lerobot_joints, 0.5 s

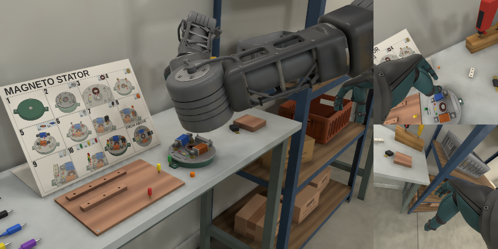R joints 82 30 -107 131 35 -89 107, 383 -30 108, 0 0 -100, 100 0 0, 86, tips 15 -4 125, 24 97 125, 6 98 125, -10 40 66. L joints 5 70 -1 112 53 -80 63, 495 462 172, -4 -22 -97, -78 -60 17, 10, tips 15 -29 124, 16 -65 126, 6 -43 75, -10 -40 67. Torso joints 407. Base. Camera -473 733 529, 88 -25 -41, -27 -96 1
{"right_j1.pos": 82.1, "right_j2.pos": 30.3, "right_j3.pos": -106.9, "right_j4.pos": 130.9, "right_j5.pos": 35.0, "right_j6.pos": -88.8, "right_j7.pos": 107.1, "right_grip.pos": 90, "right_thumb_x.pos": 15.2, "right_thumb_y.pos": -4.0, "right_thumb_z.pos": 124.5, "right_index_x.pos": 23.6, "right_index_y.pos": 97.0, "right_index_z.pos": 125.3, "right_middle_x.pos": 6.3, "right_middle_y.pos": 97.6, "right_middle_z.pos": 125.0, "right_ring_x.pos": -10.0, "right_ring_y.pos": 40.3, "right_ring_z.pos": 65.6, "left_j1.pos": 4.6, "left_j2.pos": 70.1, "left_j3.pos": -1.2, "left_j4.pos": 112.1, "left_j5.pos": 53.0, "left_j6.pos": -80.4, "left_j7.pos": 62.6, "left_grip.pos": 11, "left_thumb_x.pos": 15.1, "left_thumb_y.pos": -28.7, "left_thumb_z.pos": 124.2, "left_index_x.pos": 15.5, "left_index_y.pos": -64.5, "left_index_z.pos": 125.7, "left_middle_x.pos": 6.2, "left_middle_y.pos": -43.5, "left_middle_z.pos": 74.7, "left_ring_x.pos": -9.8, "left_ring_y.pos": -40.2, "left_ring_z.pos": 66.6, "t1.pos": 406.8, "forward.pos": 0.0, "left.pos": 0.0, "turn_left.pos": 0.0}

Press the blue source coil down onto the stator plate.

{"right_j1.pos": 82.1, "right_j2.pos": 30.3, "right_j3.pos": -106.9, "right_j4.pos": 130.8, "right_j5.pos": 35.0, "right_j6.pos": -88.9, "right_j7.pos": 107.1, "right_grip.pos": 90, "right_thumb_x.pos": 15.2, "right_thumb_y.pos": -4.0, "right_thumb_z.pos": 124.4, "right_index_x.pos": 24.1, "right_index_y.pos": 97.2, "right_index_z.pos": 125.3, "right_middle_x.pos": 6.3, "right_middle_y.pos": 97.8, "right_middle_z.pos": 125.0, "right_ring_x.pos": -10.0, "right_ring_y.pos": 40.3, "right_ring_z.pos": 65.9, "left_j1.pos": 0.6, "left_j2.pos": 67.4, "left_j3.pos": -6.2, "left_j4.pos": 110.6, "left_j5.pos": 45.4, "left_j6.pos": -76.7, "left_j7.pos": 63.6, "left_grip.pos": 11, "left_thumb_x.pos": 15.1, "left_thumb_y.pos": -28.4, "left_thumb_z.pos": 124.4, "left_index_x.pos": 15.4, "left_index_y.pos": -65.1, "left_index_z.pos": 125.8, "left_middle_x.pos": 6.1, "left_middle_y.pos": -44.1, "left_middle_z.pos": 74.2, "left_ring_x.pos": -9.8, "left_ring_y.pos": -39.5, "left_ring_z.pos": 66.1, "t1.pos": 406.8, "forward.pos": 0.0, "left.pos": 0.0, "turn_left.pos": 0.0}
